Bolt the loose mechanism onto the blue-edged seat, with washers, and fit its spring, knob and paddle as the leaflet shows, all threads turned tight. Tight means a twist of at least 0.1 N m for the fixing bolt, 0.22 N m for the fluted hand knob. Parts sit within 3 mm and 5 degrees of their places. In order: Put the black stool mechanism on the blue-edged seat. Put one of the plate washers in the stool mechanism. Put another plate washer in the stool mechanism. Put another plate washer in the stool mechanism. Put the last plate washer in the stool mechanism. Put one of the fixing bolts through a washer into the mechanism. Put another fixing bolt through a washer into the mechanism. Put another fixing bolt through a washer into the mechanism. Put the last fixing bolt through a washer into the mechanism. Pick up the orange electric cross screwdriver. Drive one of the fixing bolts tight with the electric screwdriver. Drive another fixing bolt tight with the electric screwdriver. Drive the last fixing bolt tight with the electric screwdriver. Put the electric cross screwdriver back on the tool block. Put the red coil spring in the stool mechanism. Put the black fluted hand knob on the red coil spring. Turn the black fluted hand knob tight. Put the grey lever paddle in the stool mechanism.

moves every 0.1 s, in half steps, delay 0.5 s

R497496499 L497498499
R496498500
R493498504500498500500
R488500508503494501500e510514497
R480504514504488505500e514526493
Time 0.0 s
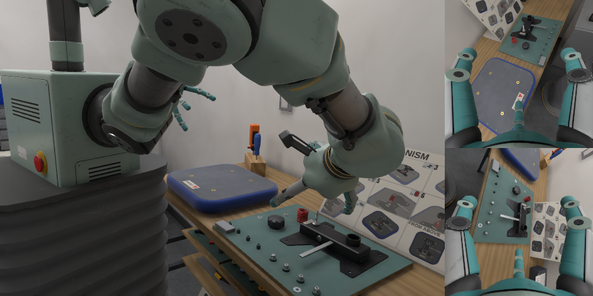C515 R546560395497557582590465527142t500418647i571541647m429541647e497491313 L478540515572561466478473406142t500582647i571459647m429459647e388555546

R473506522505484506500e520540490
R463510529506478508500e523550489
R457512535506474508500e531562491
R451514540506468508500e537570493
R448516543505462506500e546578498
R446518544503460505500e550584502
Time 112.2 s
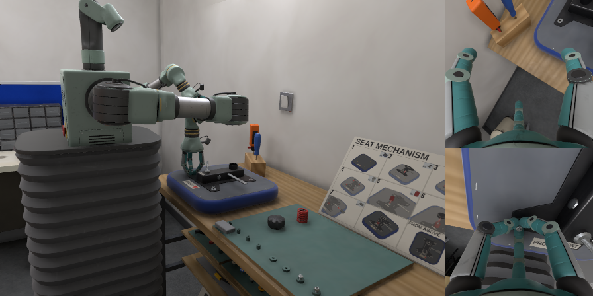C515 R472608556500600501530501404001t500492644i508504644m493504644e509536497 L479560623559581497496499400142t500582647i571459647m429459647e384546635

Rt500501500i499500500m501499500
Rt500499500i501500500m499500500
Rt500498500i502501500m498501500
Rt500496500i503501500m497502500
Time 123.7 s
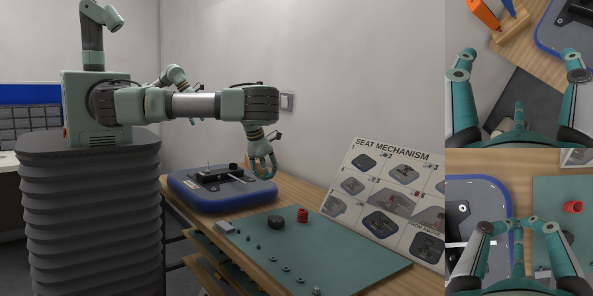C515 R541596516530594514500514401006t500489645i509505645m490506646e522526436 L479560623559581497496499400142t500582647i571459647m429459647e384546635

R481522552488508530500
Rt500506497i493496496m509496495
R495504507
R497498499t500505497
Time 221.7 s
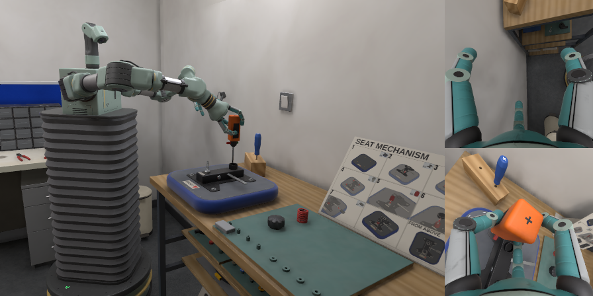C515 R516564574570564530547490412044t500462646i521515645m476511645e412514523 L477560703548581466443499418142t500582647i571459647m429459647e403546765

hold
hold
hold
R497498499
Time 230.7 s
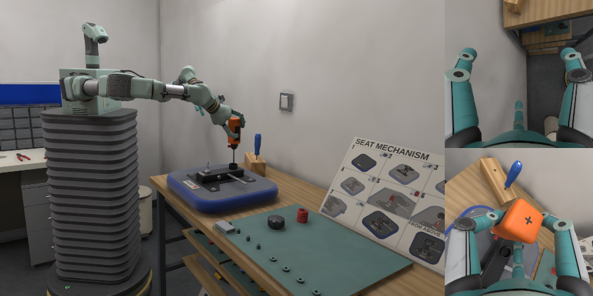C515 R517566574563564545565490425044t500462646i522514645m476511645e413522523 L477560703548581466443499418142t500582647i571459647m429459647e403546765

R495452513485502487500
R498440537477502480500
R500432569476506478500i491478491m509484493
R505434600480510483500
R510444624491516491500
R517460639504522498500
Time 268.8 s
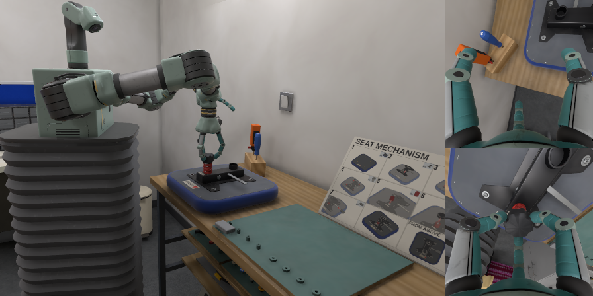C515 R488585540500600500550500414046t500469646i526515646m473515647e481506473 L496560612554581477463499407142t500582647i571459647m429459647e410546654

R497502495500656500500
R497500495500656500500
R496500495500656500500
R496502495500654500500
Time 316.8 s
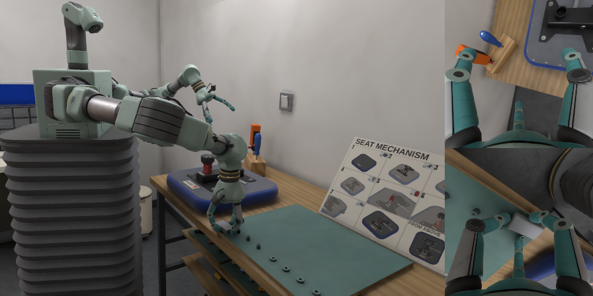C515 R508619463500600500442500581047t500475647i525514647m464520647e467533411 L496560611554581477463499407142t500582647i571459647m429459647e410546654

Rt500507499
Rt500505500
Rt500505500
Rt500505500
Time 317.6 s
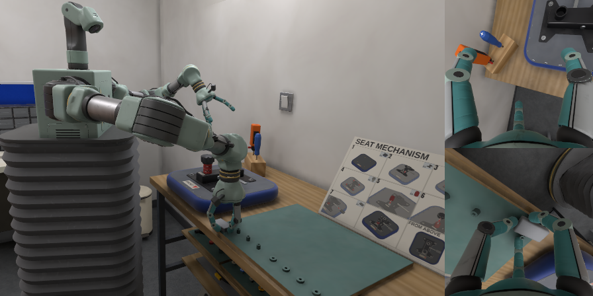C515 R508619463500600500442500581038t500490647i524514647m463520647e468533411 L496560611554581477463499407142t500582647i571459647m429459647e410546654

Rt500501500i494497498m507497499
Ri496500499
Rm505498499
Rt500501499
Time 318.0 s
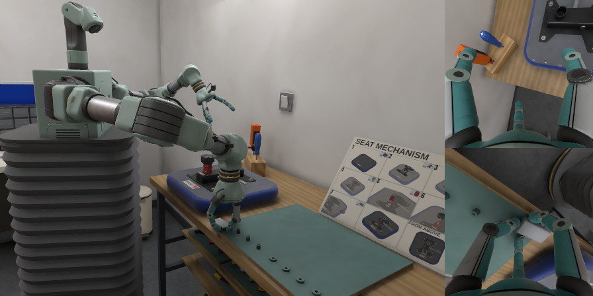C515 R508619463500600500442500581034t500494646i524514647m464520647e468533411 L496560611554581477463499407142t500582647i571459647m429459647e410546654

hold
hold
Ri498500500m503499500
Rt500500501i500499500m500501500
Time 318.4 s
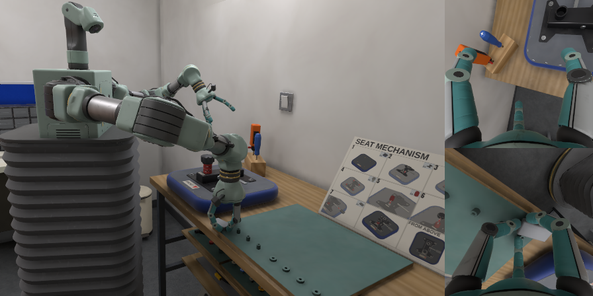C515 R508619463500600500442500581029t500495645i521511646m465519646e468533411 L496560611554581477463499407142t500582647i571459647m429459647e410546654

Rt500498501i501501500m499501500
Rt500497501i503501500m497502500
Rt500495500i504503500m497502500
Rt500487500i507505500m493505500
Rt500470501i514509500m487509500
Rt500465501i518512500m483511500
Ri513508501m484510500
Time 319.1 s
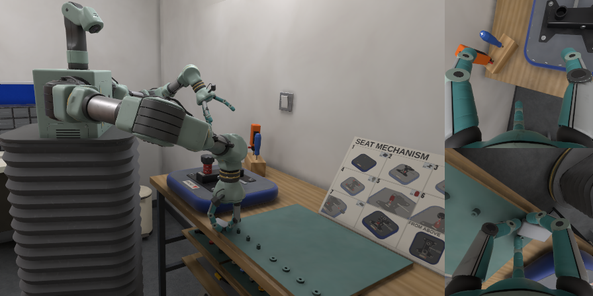C515 R508619463500600500442500581031t500495645i522511646m464519647e467533411 L496560611554581477463499407142t500582647i571459647m429459647e410546654

Ri506504500m488508499
Ri500501500m498502499
Ri499500500m504498500
Rm507496500
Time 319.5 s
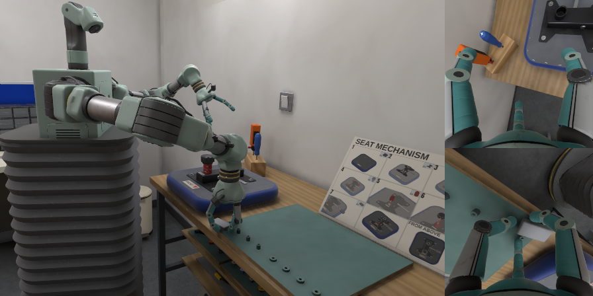C515 R508619463500600500442500581050t500482646i529516646m458523647e467533411 L496560611554581477463499407142t500582647i571459647m429459647e410546654

Rm507496500
Rm507496500
Rm506496500
Rm506496500
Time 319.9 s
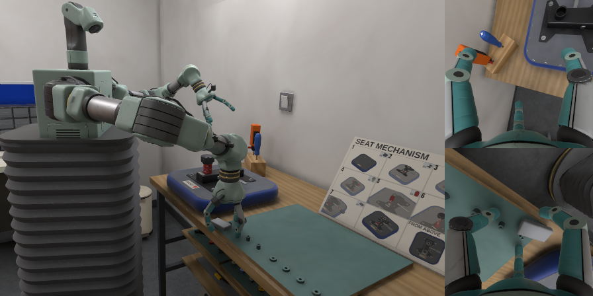C515 R508619463500600500442500581089t500455646i540523647m443533646e468533411 L496560611554581477463499407142t500582647i571459647m429459647e410546654

Rm506496500
Rm507496500
hold
R496496502500498500500
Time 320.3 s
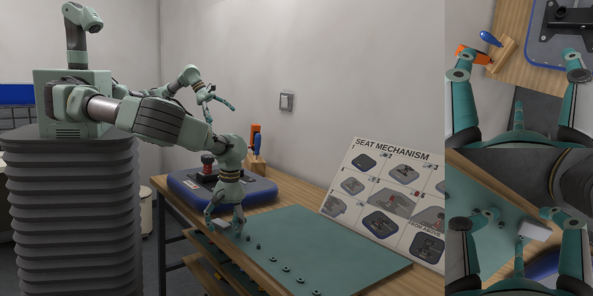C515 R508619463500600500442500581083t500455646i540523647m450529646e468533411 L496560611554581477463499407142t500582647i571459647m429459647e410546654

R491494509500492500500
R487494515500484500500t500502500i497498500m503499500
R484494521500480500500t500509499i488493498m511494498
R482496522500478500500t500505500i496497500m504498500
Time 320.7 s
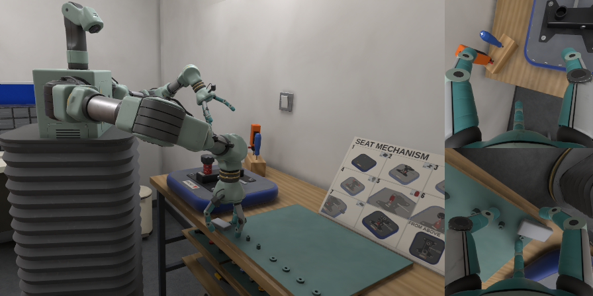C515 R508619463500600500442500581077t500455646i540523647m457524646e468533411 L496560611554581477463499407142t500582647i571459647m429459647e410546654

R484500521500480500500t500501500
R487502515500484500500t500510499i489493498m511493498
Rt500501501i500500501m500500501
hold
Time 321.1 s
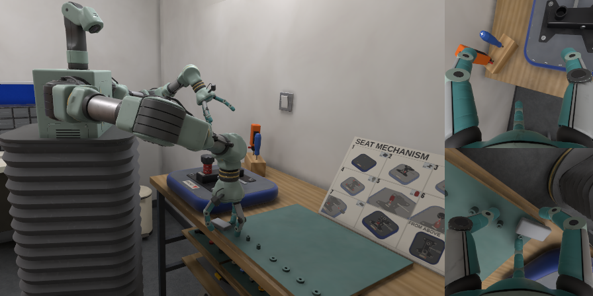C515 R507619464500600500439500579075t500455646i540523647m461522646e468533411 L496560611554581477463499407142t500582647i571459647m429459647e410546654

Rt500495501i505503501
Ri503502500
hold
hold
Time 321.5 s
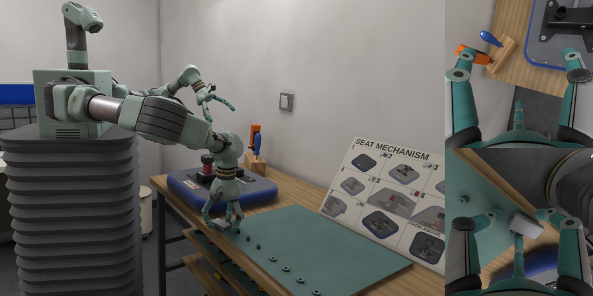C515 R505619467500600500431500572061t500461646i533519646m467519646e469533412 L496560611554581477463499407142t500582647i571459647m429459647e410546654

Rt500505500i495498500m504498500
Ri495498500
Rt500505500i496497500
Rt500505500i496497500m504497500
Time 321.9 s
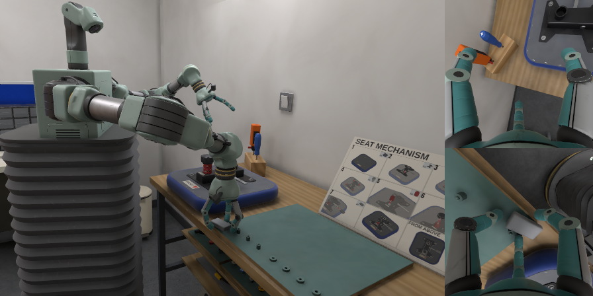C515 R505619467500600500430500571061t500461647i534519647m467519647e469533413 L496559611554581477463499407142t500582647i571459647m429459647e410546654

Rt500505500i496497500m504497500
Rt500505500i496498500m504497500
Rt500505500i495498500m505498500
Rt500505500i495498500m505498500
Rt500505500i496497500m505498500
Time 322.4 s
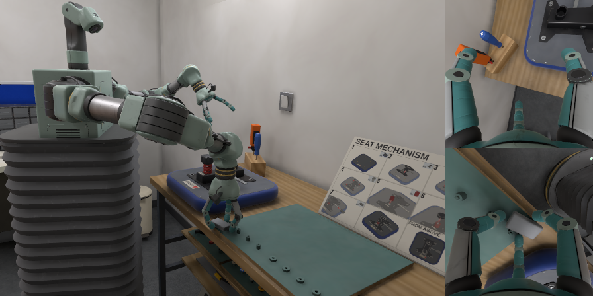C515 R505619468500600500430500571052t500466647i529517647m470517647e469533413 L496560611554581477463499407142t500582647i571459647m429459647e410546654

R497498499t500506500i495497500m505497500
Rt500500499i500499500m502499500
Rt500504498i495497498m506497498
Rt500507497i491495496m510495496
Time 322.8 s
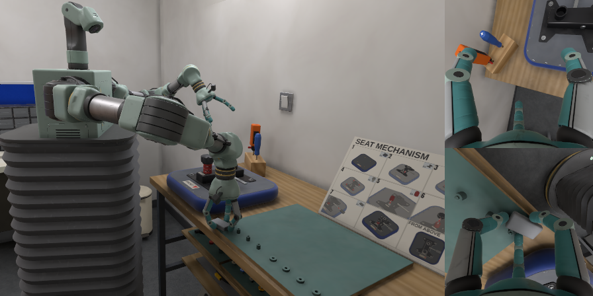C515 R505619468500600500430500571042t500472647i525514647m474515647e469533413 L496560611554581477463499407142t500582647i571459647m429459647e410546654

Ri490495496
hold
hold
R497480499
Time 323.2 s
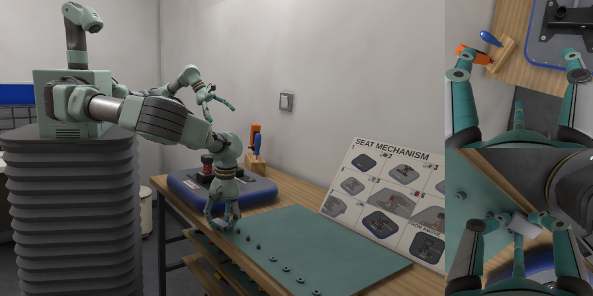C515 R505619468500600500430500571038t500474647i523513647m475514648e469533413 L496560611554581477463499407142t500582647i571459647m429459647e410546654

R500464500t500505498
R508448507501502493500
R520442517501504488500
R542440535503506483500
R563440551503508483500e530474548
R581444569504510485500e541478569
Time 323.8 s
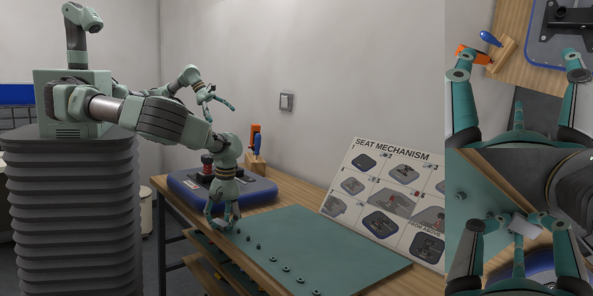C515 R505619468500600500430500571035t500476646i522513647m477514647e469533413 L496560611554581477463499407142t500582647i571459647m429459647e410546654

R592448582503514487500e549478590
R593456595502518495500
R588462602501522502500
R574472611498520510500
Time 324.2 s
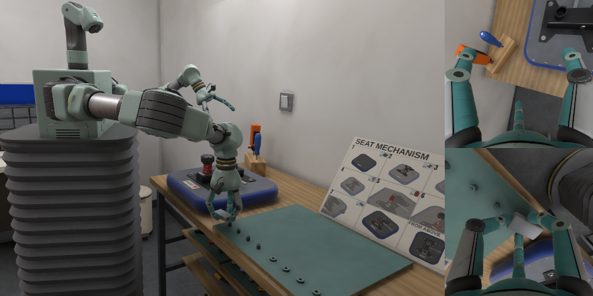C515 R507611470505600501431503572035t500476646i522513647m477514647e469529413 L496559611554581477463499407142t500582647i571459647m429459647e410546654

R557484612498518514500i490497496m509495496
R536502605497512517500
R521512588500508518500
R509514558
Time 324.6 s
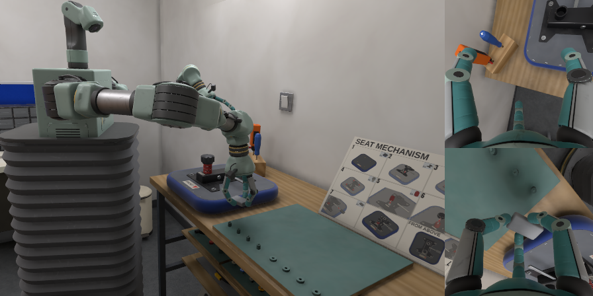C515 R521604481511599501436506576035t500476646i522513647m477514647e475525424 L496560611554581477463499407142t500582647i571459647m429459647e410546654

R502508530
R498502510501502502500i491496497m510497497
hold
hold
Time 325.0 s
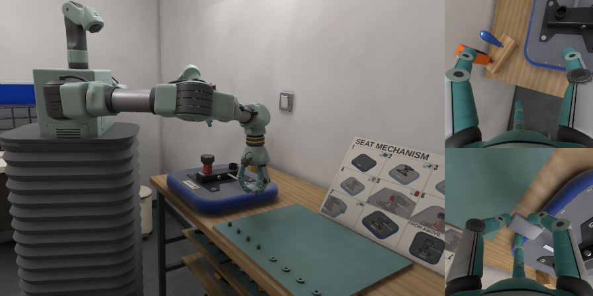C515 R531601498505600499443503582035t500476646i522513646m476513646e483525446 L496560612554581477463499407142t500582647i571459647m429459647e410546654

hold
R495500503501498502500
R492502506504496503500
R489502510504494503500
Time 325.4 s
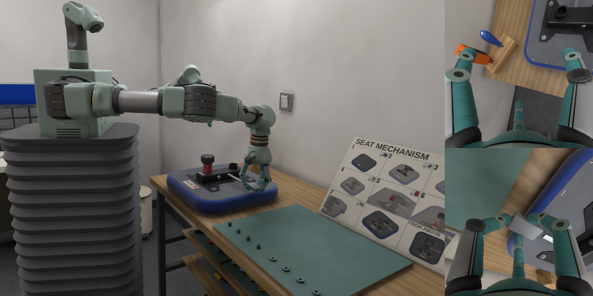C515 R533603505499600499445500583035t500476646i522513646m476513646e484528456 L496560612554581477463499407142t500582647i571459647m429459647e410546655

R488502512
R486500513
R486498513
R489496510
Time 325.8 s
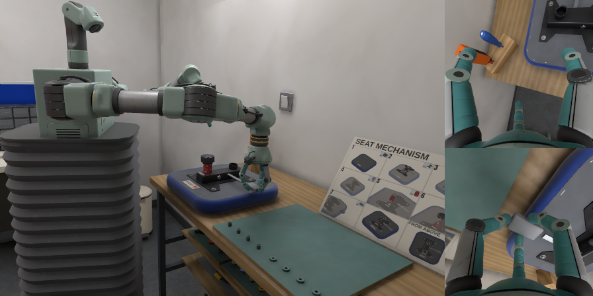C515 R532603506499600500445500584035t500476646i522513647m476514647e484528456 L496560612554581477463499407142t500582647i571459647m429459647e410546655

hold
hold
hold
hold
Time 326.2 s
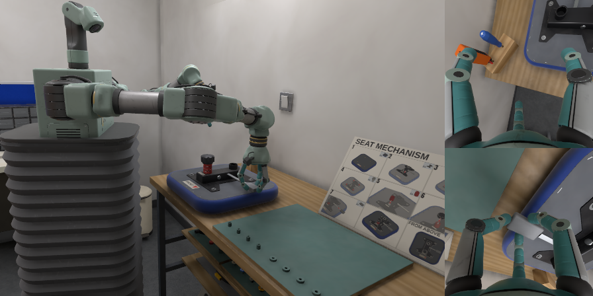C515 R531604508498600501443498582035t500476646i522513647m476514647e484529457 L496560611554581477463499407142t500582647i571459647m429459647e410546655

R491498509
R484498521
R477498531
R475498535
R477498529t500504499i490496496m511496496
R480498523
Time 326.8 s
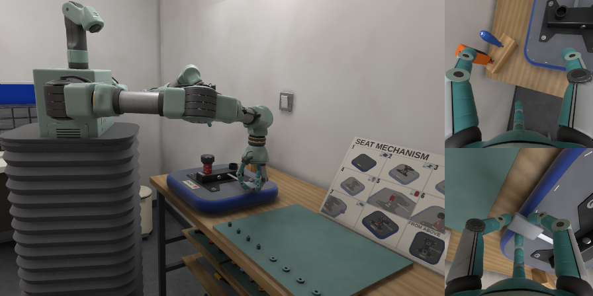C515 R530604509498600501443498582035t500476646i522513647m476514647e484528458 L496560612554581477463499407142t500582647i571459647m429459647e410546655

R484498517
R486498513
R489498510
hold
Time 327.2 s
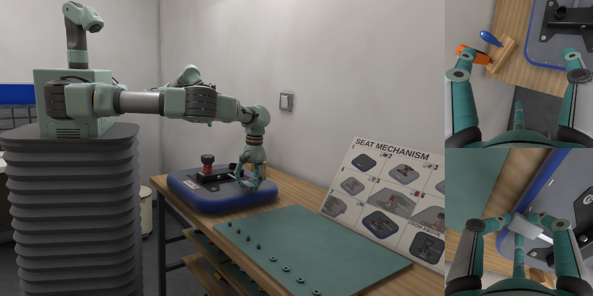C515 R528604513498600501443498582035t500476646i522513647m476514647e484528460 L496560612554581477463499407142t500582647i571459647m429459647e410546654

hold
hold
hold
Rt500509497i486496495m514495495
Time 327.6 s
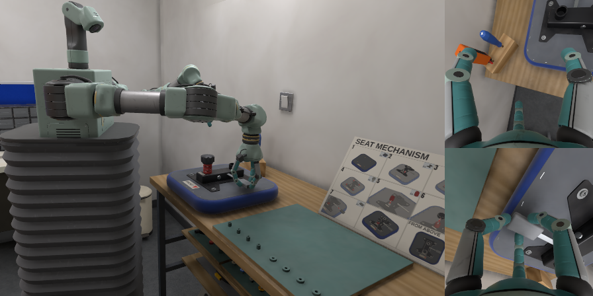C515 R525604517498600501443498582035t500476646i522513646m477514646e484528461 L496560612554581477463499407142t500582647i571459647m429459647e410546654

R496498500t500511496i485494494m515494494
Rt500504498i495498498m505498498
Rt500499500i501501500m499501500
Rt500497500i502501500m498502500
Rt500496500i503502500m497502500
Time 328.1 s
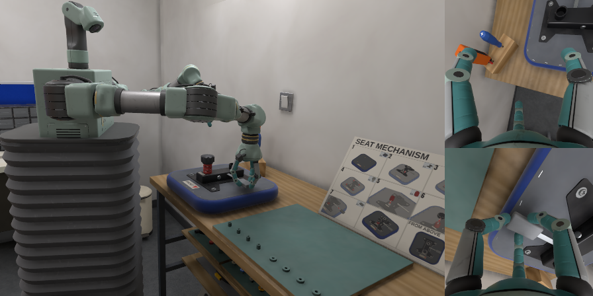C515 R525604517498600501443498582035t500475647i522512646m477513646e484528462 L496560611554581477463499407142t500582647i571459647m429459647e410546654

Rt500496500i504503500m496503500
Rt500489500i508506500m491506500
Rt500491500i507505500m494504500
R498496496t500494500
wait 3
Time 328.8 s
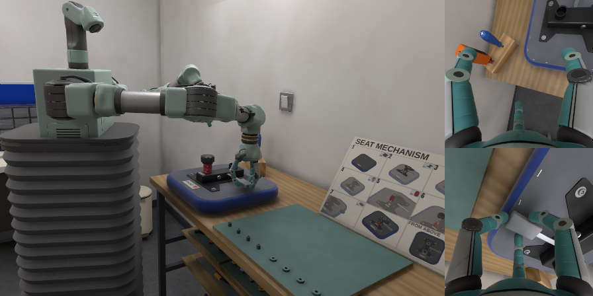C515 R525604518498600501443498582044t500470647i526514646m473515646e485529462 L496560612554581477463499407142t500582647i571459647m429459647e410546655

hold
R496476497
R496454497t500496500i504502500m496503500
R494430496503498496500t500488500i511506500m489507500
R485418492505498491500t500485500i513508500m487508500
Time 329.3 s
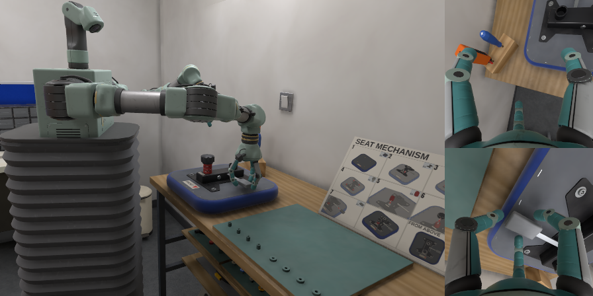C515 R525604518498600501443498582058t500463647i532519646m468518646e484528462 L496560612554581477463499407142t500582647i571459647m429459647e410546655

R467404483509498482500
R447394473512498479500
R425392465512498474500
R413396463510500475500
R413412465508502476500
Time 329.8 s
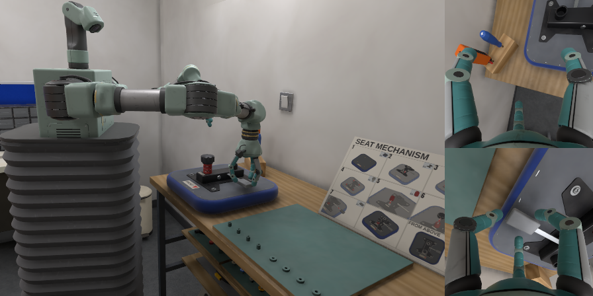C515 R525599518498600501443498582066t500459647i535520647m465520646e484525461 L496560612554581477463499407142t500582647i571459647m429459647e410546654

R423430471508502480500
R448454481506502486500
R470474488
hold
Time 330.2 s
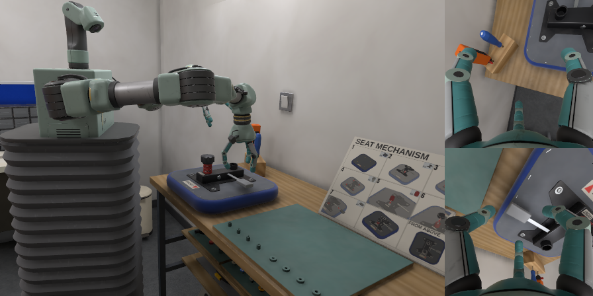C515 R519584515508600506442500581089t500447647i545526647m455526646e482516448 L496560612554581477463499407142t500582647i571459647m429459647e410546655

hold
hold
hold
hold
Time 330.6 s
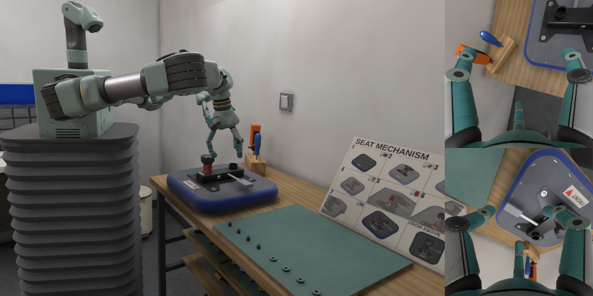C515 R508572510520597510443503582089t500447647i545526646m455526646e478508436 L495559611554581477463499407142t500582647i571459647m429459647e410546654

hold
hold
hold
hold
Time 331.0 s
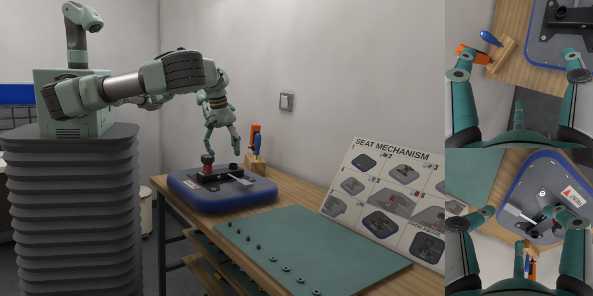C515 R506571510521597511443503582089t500447647i545527646m455526646e477508435 L496560612554581477463499407142t500582647i571459647m429459647e410546654

hold
hold
hold
hold
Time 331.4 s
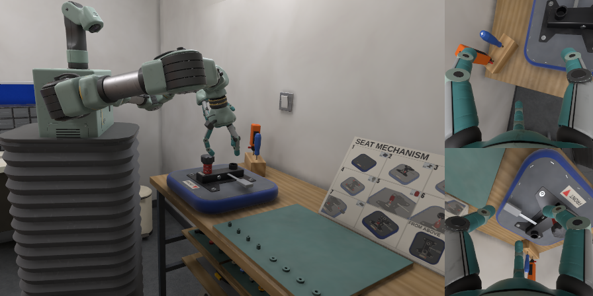C515 R506571510521597511443503582089t500447647i545527646m455526646e477508435 L496560611554581477463499407142t500582647i571459647m429459647e410546654

hold
hold
